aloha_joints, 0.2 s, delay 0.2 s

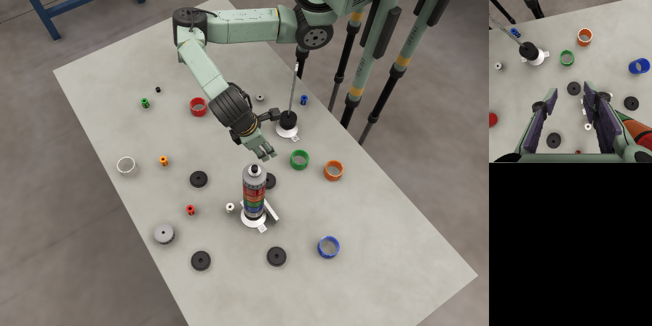R joints 28 97 -73 107 -56 101 -79, 551 227 214, -36 9 -93, 25 97 0, 46. Torso joints 617. Base. Camera 870 628 1117, -24 -38 -89, -83 55 -1
[0.480, 1.689, -1.274, 1.871, -0.982, 1.759, -1.376, 0.38, 0.617, 0.000, 0.000, 0.000]

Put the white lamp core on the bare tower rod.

[0.483, 1.559, -1.370, 1.612, -1.033, 1.786, -1.538, 0.38, 0.617, 0.000, 0.000, 0.000]
